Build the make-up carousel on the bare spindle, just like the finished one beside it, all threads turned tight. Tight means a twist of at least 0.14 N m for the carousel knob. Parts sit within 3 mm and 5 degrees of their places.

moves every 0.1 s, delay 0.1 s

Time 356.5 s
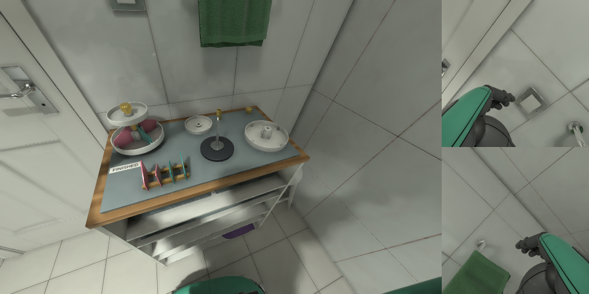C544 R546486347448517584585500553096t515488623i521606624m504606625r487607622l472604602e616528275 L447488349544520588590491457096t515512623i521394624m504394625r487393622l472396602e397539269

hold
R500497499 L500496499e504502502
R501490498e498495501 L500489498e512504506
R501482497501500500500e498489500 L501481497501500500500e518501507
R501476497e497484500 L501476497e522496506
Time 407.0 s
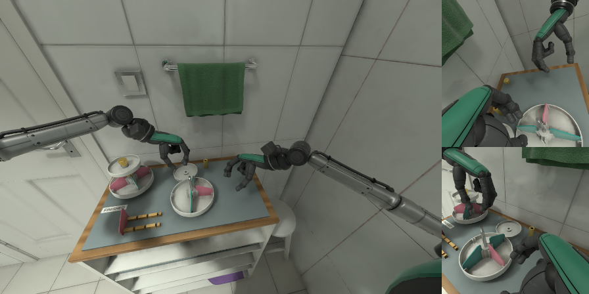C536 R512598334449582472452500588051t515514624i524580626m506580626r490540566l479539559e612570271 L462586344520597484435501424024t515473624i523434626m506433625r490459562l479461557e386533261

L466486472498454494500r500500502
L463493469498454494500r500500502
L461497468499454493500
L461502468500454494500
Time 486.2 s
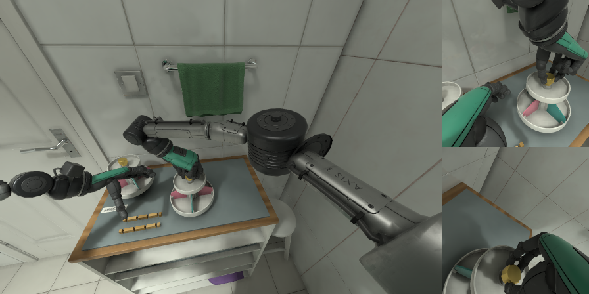C536 R474598341500600501600500508020t513527624i525562625m506561624r490543556l478542551e525537306 L440598322557582493487500401096t515528614i521380614m504378616r487378612l472382591e373537228

R500503500499500500500t506535486m499484493
R501502501t502518495i497489496m499492497
R501500501499498500500t499500500i501500500m499500500
R502500500500490500500t500499500i501501500m501501500
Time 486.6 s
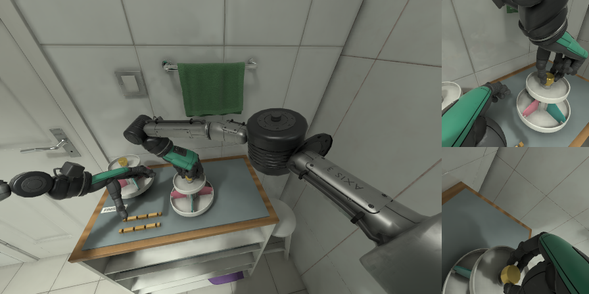C536 R475598341500600500600500508022t513526624i525563626m505561625r490543556l478542551e525537306 L440598322557582492487500401096t515528614i521380614m504378616r487378612l472382591e373537227

R501500500500479500500t500499500i501501500m501502500e514499506
R501499501500463499500t500499500i500502500m501502500
R500499501500449500500t500499500i500503500m500504500e536494511
R500498501501442500500t500494500i499509500m500510500r500500503l500500502
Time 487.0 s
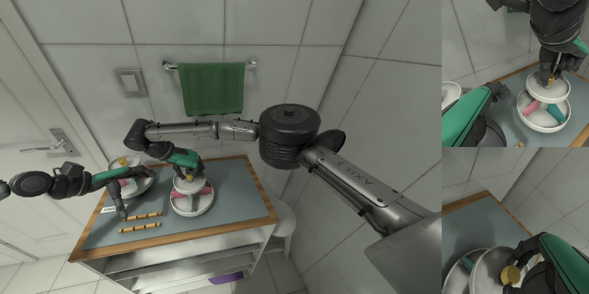C536 R475598341500600499584500554028t514523624i526566626m506565625r490543556l478542551e535535310 L440598321557582492487500401096t515528614i521380614m504378616r487378612l472382591e373537227

R500498501501441500500t501494500r500497506l501498505
R500499500501441499500t501498500i498505500r500499504l500499503
R499499500500441500500r500498505l501498505
R499499500500441500500r500499505e553490499
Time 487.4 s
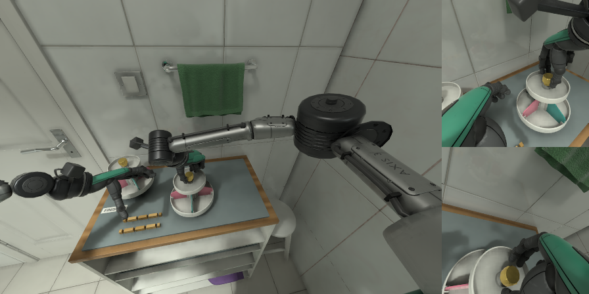C536 R474598341500600500516500599039t515519624i524573626m506573625r490541561l478540556e554531313 L440598322557582493487500401096t515528614i521380614m504378616r487378612l472382591e373537228

R500499500500441500500r500498503
R500498500500441500500r500500502l500500502
R500499500500443500500t500501500e538500493
R499499501500450501500
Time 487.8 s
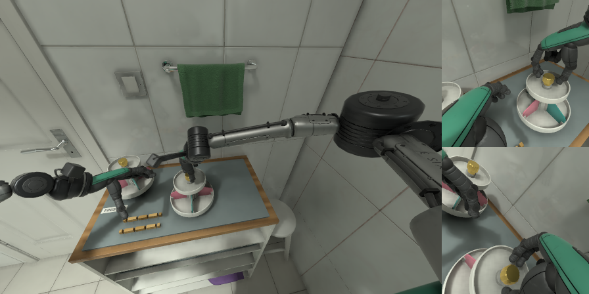C536 R474598341501600500438501578039t515520624i524573626m506573625r490540565l478539559e571530310 L440598322557582493487500401096t515528614i521380614m504378616r487378612l472382591e373537228

R499499501500457501500r500500501
R499498501500460501500
R499499501500461500500
R499499501500461500500
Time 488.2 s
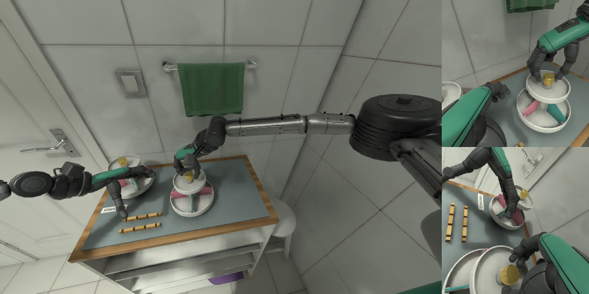C536 R474597341501600500405500530038t515520624i524573626m506573625r490540566l478539560e576532310 L440598322557582493487500401096t515528614i521380614m504378616r487378612l472382591e373537227

R499499500500459500500e489536503
R500500500500453500500
R501501499500446499500
R500499499500441500500
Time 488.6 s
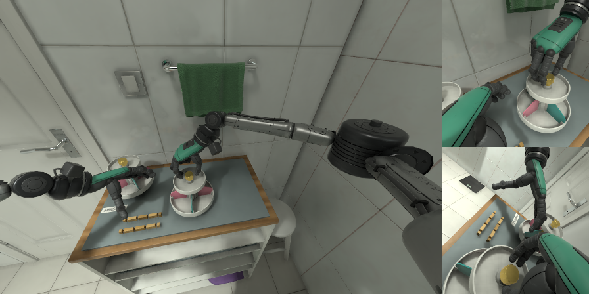C536 R474597341501600500406501466038t515520624i524573626m506573625r490540566l478539560e567545311 L440598322557582492487500401096t515528614i521380614m504378616r487378612l472382591e373537227

R499499498500442500500
R499499498500461500500
R499499499500483499500
R501500500
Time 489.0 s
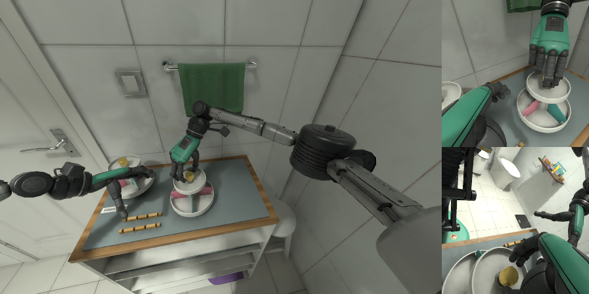C536 R474597340499600499439499421038t515520624i524573626m506573625r490540566l478539560e551546312 L440598322557582492487500401096t515528614i521380614m504378616r487378612l472382591e374537227

hold
hold
hold
hold
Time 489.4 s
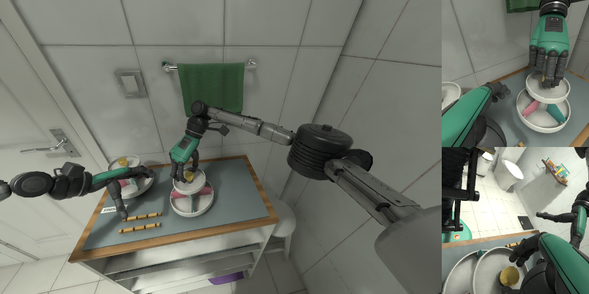C536 R473597340500600500439500421038t515520624i524573626m506573625r490540566l478539560e550546312 L440598322557582492487500401096t515528614i521380614m504378616r487378612l472382591e373537227

R500500501
hold
hold
hold
R499501499t500505500i500494500m500496500
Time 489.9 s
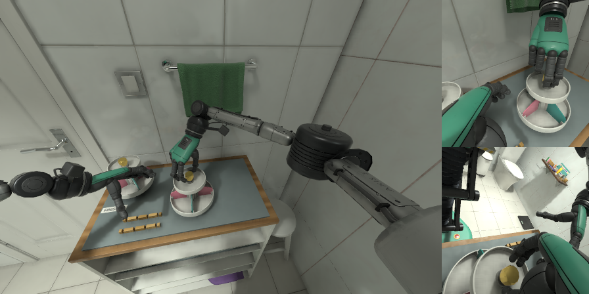C536 R473597341500600500439500421038t515520624i524573626m506573625r490540566l478539560e550546312 L440598322557582492487500401096t515528614i521380614m504378616r487378612l472382591e373537227

R498501499
R499501499i500494499m500496500
R500501500t500499500i500494500m500496500
R500502499i500495500m500496500
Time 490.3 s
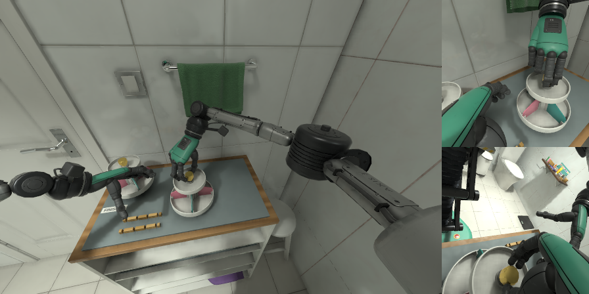C536 R473598340500600500439500421029t515523624i524566625m506568625r490540566l478539560e550546312 L440598322557582492487500401096t515528614i521380614m504378616r487378612l472382591e373537227

Ri500496500m500496500
R500502500i500501500m500496500
Rm500496500
Rm500496500
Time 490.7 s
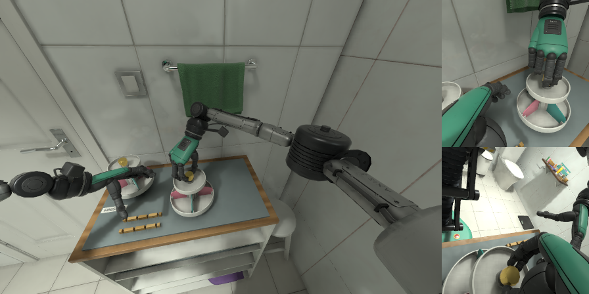C536 R473598340500600500439500421027t515522624i524565626m506563625r490540566l478539560e550547312 L440598322557582492487500401096t515528614i521380614m504378616r487378612l472382591e373537228

Rm500496500
Rt501507499i500496499m500498499
Rt502517496i499491497m500494497r500500497l501500498
Rt502519495i499490497m499493496
Rt502522494i498490497m499491496r500500497l501501497
R500499499t502525492i498488496m499489495r500500497
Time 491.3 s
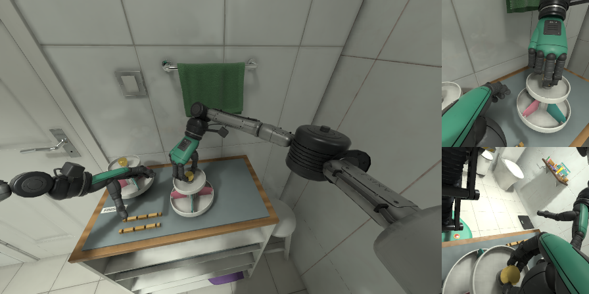C536 R473598340500600500439500421022t515525624i524563625m506561624r490540563l479539557e550547312 L440598322557582492487500401096t515528614i521380614m504378616r487378612l472382591e373537227

Rt502526492i498487496r500500497l501500498
R500499499t503527492i498486496m500488495r500500497l500500498
Rt503527491r500500497l500500498
Rl500500498
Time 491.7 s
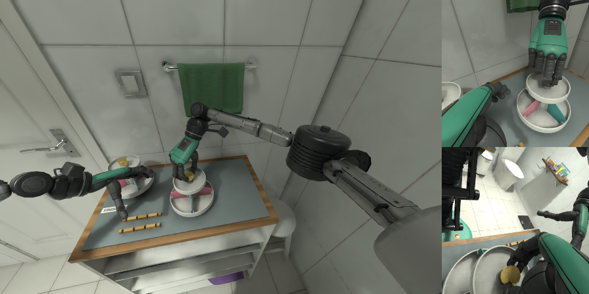C536 R473598340500600500439500421021t515525624i524562625m506561625r490540560l479540554e550547312 L440598322557582492487500401096t515528614i521380614m504378616r487378612l472382591e373537227

Rr500501497l500501498
R500500499500512500500
R500501500500534500500t503531489i497484494m499486494l500501498e539501500
R500502501500551501500t503530489i497485494m499487494r500501499
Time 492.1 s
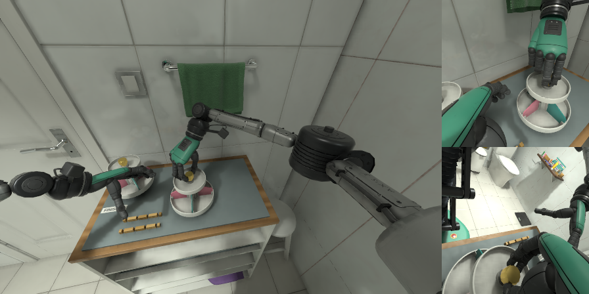C536 R473598340501600500424501435021t514525624i524562625m506561625r490541557l478541552e557547312 L440598322557582492487500401096t515528614i521380614m504378616r487378612l472382591e373537227

R501503501500556501500t504531489r500501499l500501499
R500503501500554501500t505536485i497482493m500484492l500501499e541487494
R500503501500549501500t506537484i497481492m500483491r500501499
R500503501500545501500
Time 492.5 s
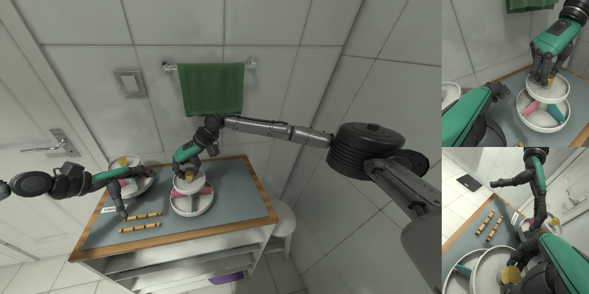C536 R473599341500600500400500505020t513526624i525561625m507561625r490542556l478542551e574542310 L440598322557582493487500401096t515528614i521380614m504378616r487378612l472382591e373537228

R500503500500543500500r499501499
R500503500500543500500t508537484e501492500
R500503500500544500500
R500503500500549500500
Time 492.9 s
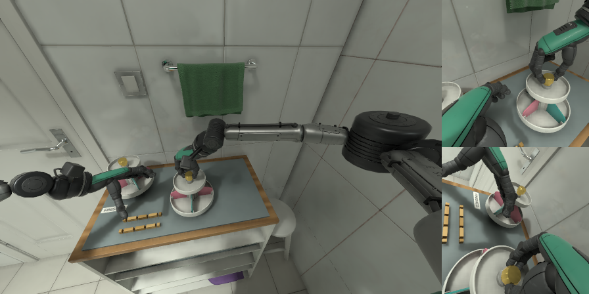C536 R473599341500600500421500561020t512526624i525561625m508562625r489543556l478542551e575538310 L440598322557582492487500401096t515528614i521380614m504378616r487378612l472382591e373537228

R500503500500554500500
R500503500500557500500e465503507
R500503500500558500500t510537484m498481491
R500503499500559500500e449505504
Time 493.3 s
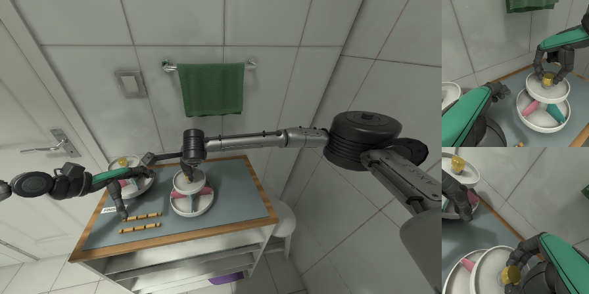C536 R474599341499600500486500599020t512526624i525561625m508562625r489543556l478542551e562540312 L440598322557582493487500401096t515528614i521380614m504378616r487378612l472382591e373537228

R500503499500557500500
R499503498500538499500
R499503499500516499500t511538484m495481491
hold
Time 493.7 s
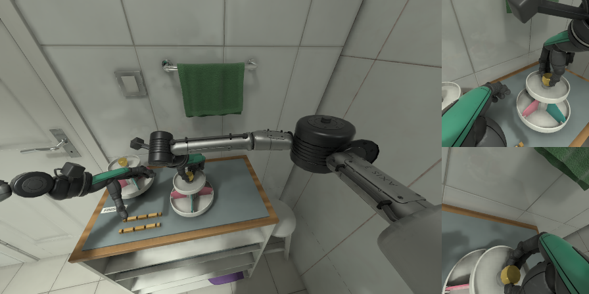C536 R474599341499600500540500592020t513526624i526561625m508562625r489543556l478542551e549542312 L440598322557582492487500401096t515528614i521380614m504378616r487378612l472382591e373537228

hold
R500503499499514499500i495481492m500483491
R500504499499527499500m501485492e475500497
R499504499499532499500e470493496
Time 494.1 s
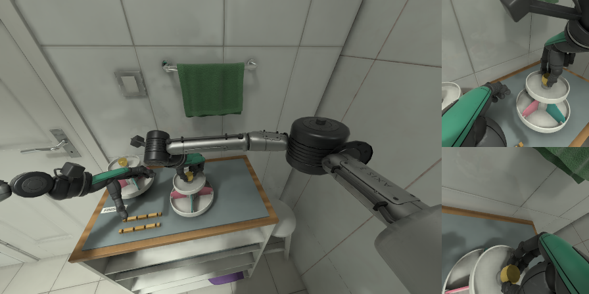C536 R474599341499600500556500583020t518526624i523563625m505559624r489543556l478542551e544542312 L440598322557582493487500401096t515528614i521380614m504378616r487378612l472382591e373537228

R499505499500530499500e472488496
R500505499500528500500e477491495
R500504499499524500500t506537484i498479492e480499495
R500504499499520499500e483504495
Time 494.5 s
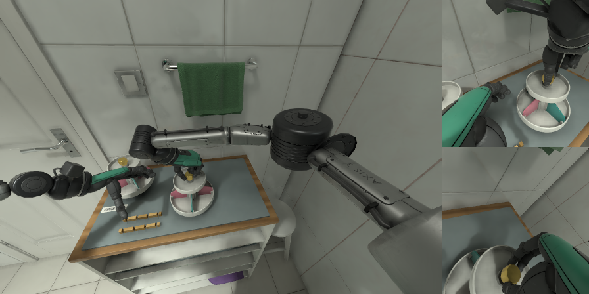C536 R474599341499600501583500556020t515527624i524563625m506561624r489543556l478542551e536539310 L440598322557582493487500401096t515528614i521380614m504378616r487378612l472382591e373537228

R500505499499516499500e487506496
R500505499499510499500
hold
hold
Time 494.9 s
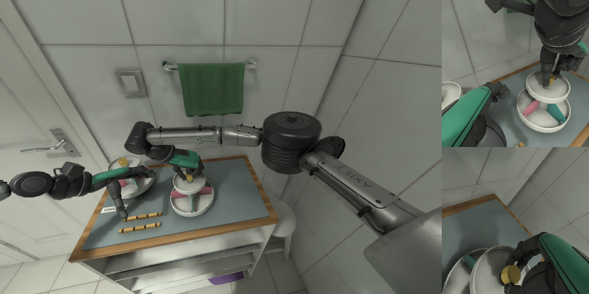C536 R474599341500600500590500544020t512527624i526561625m506562625r489543556l478542551e532539309 L440598322557582493487500401096t515528614i521380614m504378616r487378612l472382591e373537228

R500504499499506500500
R500504499499510500500
R500504499499512500500t512537484i494480492m499482492 L500500500
R500504498500511500500e493499497
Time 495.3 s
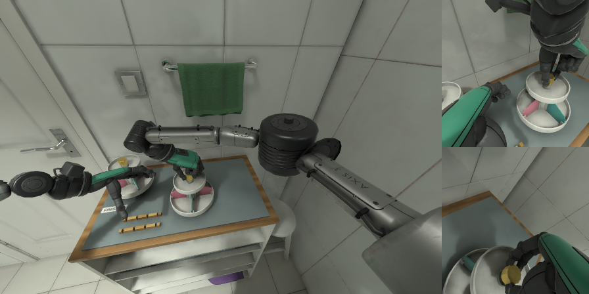C536 R474599341500600500594500534020t511527624i526561625m507562625r489543556l478542551e530540308 L440598322557582492487500401096t515528614i521380614m504378616r487378612l472382591e373537227

hold
hold
Rt514537483m498481491
hold
R500504499499502499500
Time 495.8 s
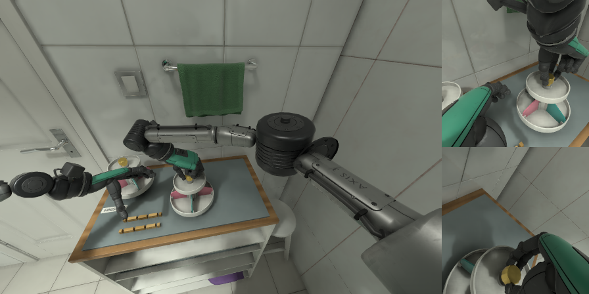C536 R474599341499600501596500529020t512527624i525562625m506562625r489543556l478542551e529539308 L440598322557582492487500401096t515528614i521380614m504378616r487378612l472382591e373537228

R500504499499506500500
R500505499499510500500e492499497
R500504498499512500500e490498497
R500504498499511500500t517537483i495480491e491497497
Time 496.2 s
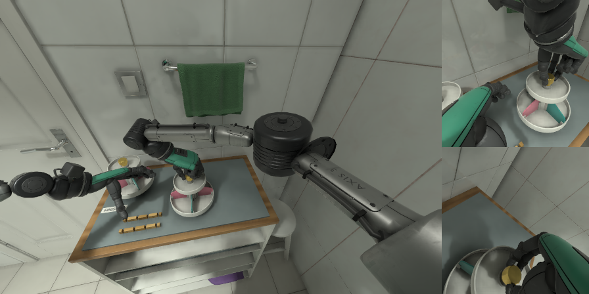C536 R474599341500600501598500519020t510527623i525561625m506562625r489543556l478542551e527538307 L440598322557582492487500401096t515528614i521380614m504378616r487378612l472382591e373537228

R500504499499507500500
hold
R500504499499502500500
Rt519538482
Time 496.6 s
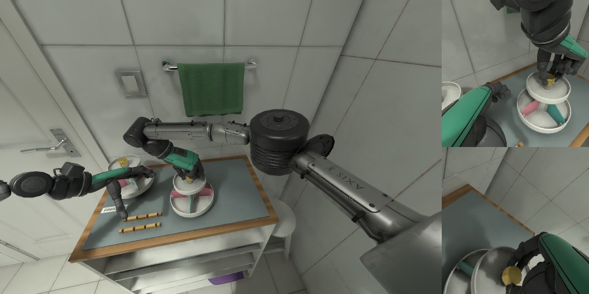C536 R474599341500600501599500514020t510527623i523561625m506562625r489543556l478542551e526538307 L440598322557582493487500401096t515528614i521380614m504378616r487378612l472382591e373537228

hold
hold
hold
hold
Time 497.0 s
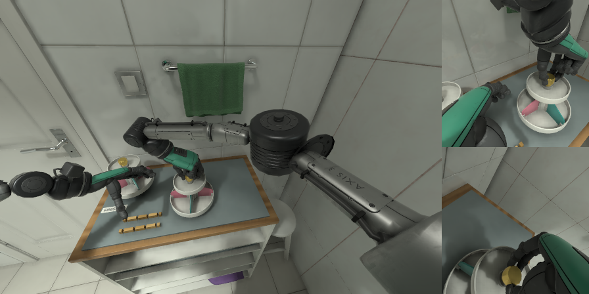C536 R474599341500600501599500514020t510527623i523562625m506562625r489543556l478542551e526538307 L440598322557582493487500401096t515528614i521380614m504378616r487378612l472382591e373537228

hold
hold
hold
hold
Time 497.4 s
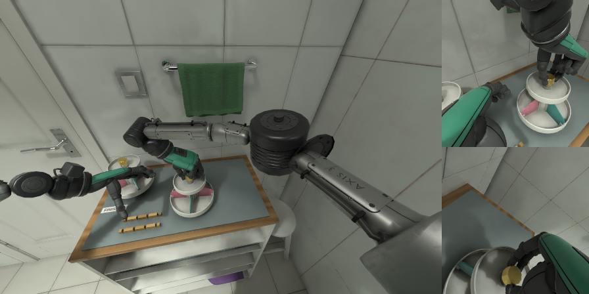C536 R474599341500600501599500514020t511527623i523562625m506562625r489543556l478542551e526538307 L440598322557582493487500401096t515528614i521380614m504378616r487378612l472382591e373537228

hold
hold
Rt518538483i497478491m500484492
hold
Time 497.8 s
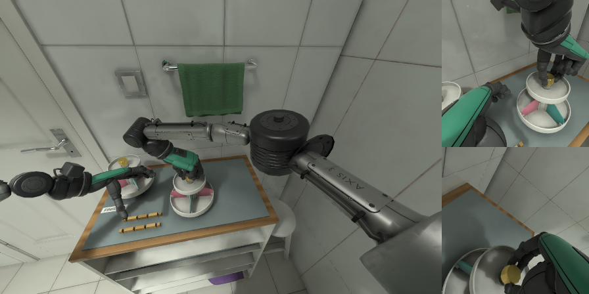C536 R474599340500600500599500514020t513527623i523563625m506560624r489543556l478542551e526538307 L440598322557582493487500401096t515528614i521380614m504378616r487378612l472382591e373537228

hold
hold
Ri496477490
hold
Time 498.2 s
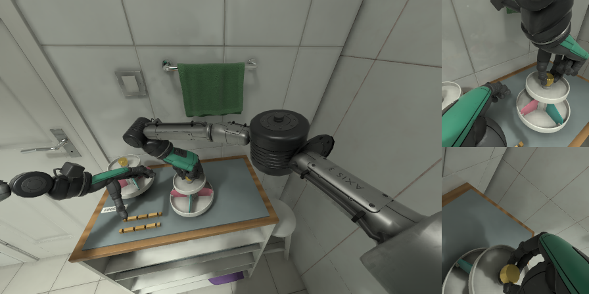C536 R474599340500600500599500514020t515527624i523563625m506560624r489543556l478542551e526538307 L440598322557582493487500401096t515528614i521380614m504378616r487378612l472382591e373537228

hold
hold
Ri499478491m499485493
hold
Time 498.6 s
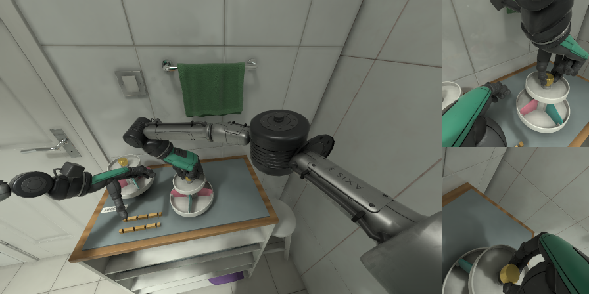C536 R474599340499600500599500514020t515527624i521563625m507559624r489543556l478542551e526538307 L440598322557582493487500401096t515528614i521380614m504378616r487378612l472382591e373537228

hold
Ri497476490m499488494
hold
Rt512538482
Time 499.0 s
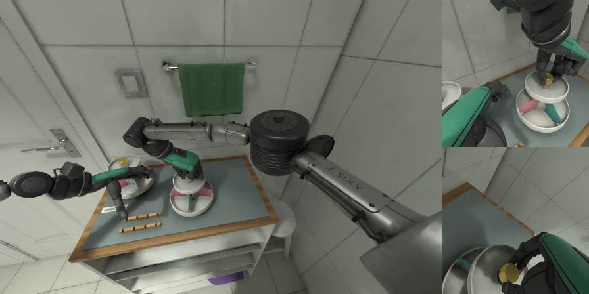C536 R474599340499600500599501514019t517526624i521564625m507558624r489543556l478542551e526538307 L440598322557582493487500401096t515528614i521380614m504378616r487378612l472382591e373537228

R501502502t507522493i500487496m499493497 L500498498500499500500
R501500502t501502500i501499500m500499500 L501494491500497500500
R501498502t500499500i501501500m500501500 L502490485500496500500
R501497502t501499500i500501500m500502500 L502488483500495500500
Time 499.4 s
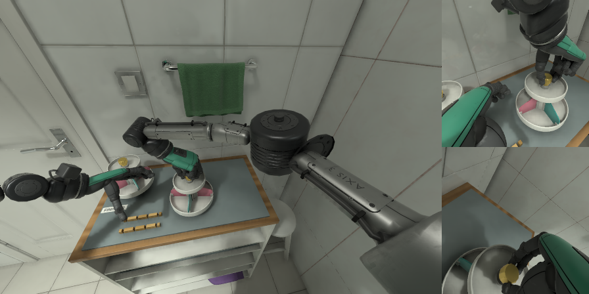C536 R474599340500600500599500514023t516524624i522565626m506559624r489543556l478542551e526538307 L440595318557582495490500400096t515528614i521380614m504378616r487378612l472382591e373537223

R502491501500500500500t501499500i500502500e500490501 L501488482500495500500
R503479499501497500500t501499500i500503500m500502500e507480502 L501488482500495500500
R508473496503490502500t500495500i501508500m501512500r500499502l500499501e522473506 L502488483500496500500
R517478492506480504500t499493500i501510500m500516501r500498506l501497503e540466509 L502489484499496500500
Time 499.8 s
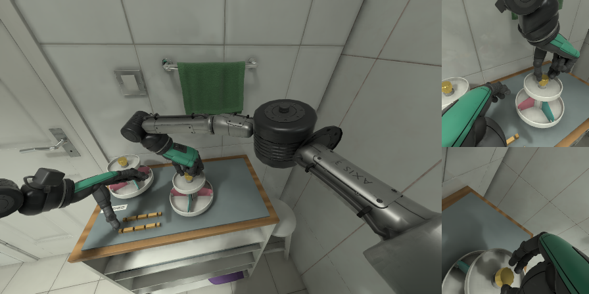C536 R476592340498600502598501519030t517521624i522569626m506563624r489542556l478542551e530531308 L441590311557582499497501400096t515528614i521380614m504378616r487378612l472382591e373539212

R525487489509472505500t499495500i501507500r500499504l501497504e552466509 L502490485499496500500
R530493486510466506500t499498500r501498504l501499506e561473506 L502494490
R533493484511462506500i501501500r500499505e569478501 Le501503494
R534493483511460507500t499501500l500500503e575484494
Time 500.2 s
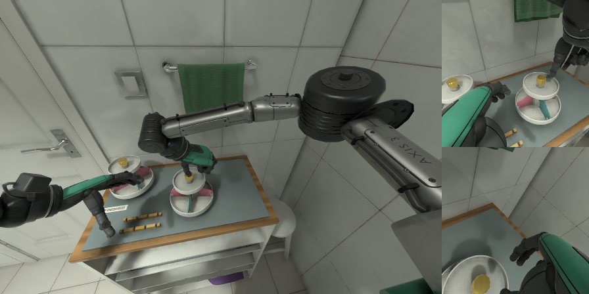C536 R486588336486598513579503561045t516516624i523576626m506576625r490540562l478539557e554519311 L441588307557582501501500400096t515528614i521380614m504378616r487378612l472382591e374540208

R535494482511460507500r500501503l500500502e581495487
R535493483508460510500
R535493484504461512500r500500501l501500501 L501499499
R535495485501461513500r500500501
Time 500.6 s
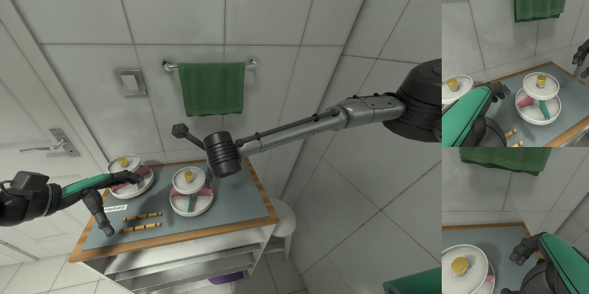C536 R500585328465593510533503594044t515517624i524576626m506576625r490540565l478539559e591519301 L441588307557582500501500400096t515528614i521380614m504378616r487378612l472382591e374540207

R535495486501461513500
R532495488501465512500
R527495491501470511500
R523496492501473510500
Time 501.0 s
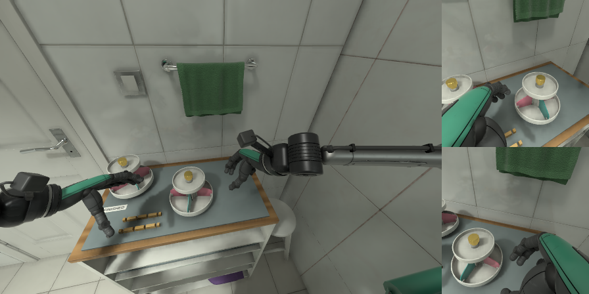C536 R511582322450586489484503599044t515517624i524576626m506576625r490540566l479539559e619532274 L441588307557582500501500400096t515528614i521380614m504378616r487378612l472382591e374540207

R517496495501479508500
R509497499
R502499501500497501500
hold
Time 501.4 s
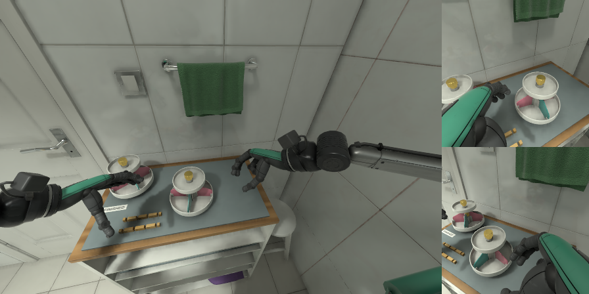C536 R515581320446582480465500594044t515517624i524576626m506576625r490540566l479539559e624536264 L441588307557582500501500400096t515528614i521380614m504378616r487378612l472382591e374540207

hold
hold
hold
hold
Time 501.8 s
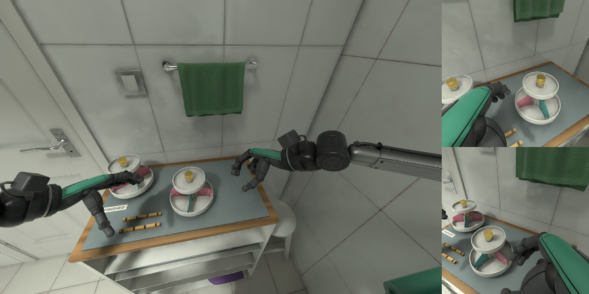C536 R515581320446582480465500594044t515517624i524576626m506576625r490540566l479539559e624536265 L441588307557582500501500400096t515528614i521380614m504378616r487378612l472382591e374540207

hold
hold
hold
hold
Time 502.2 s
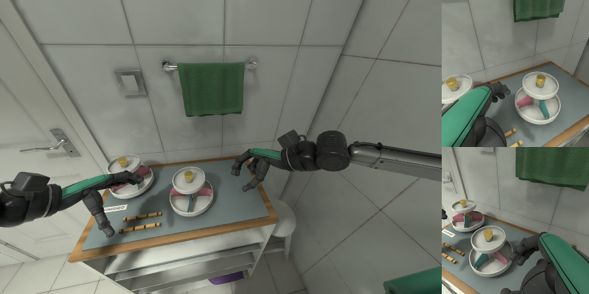C536 R516581320446582480465500594044t515517624i524576626m506576625r490540566l479539559e624535265 L441588307557582500501500400096t515528614i521380614m504378616r487378612l472382591e374540207

done
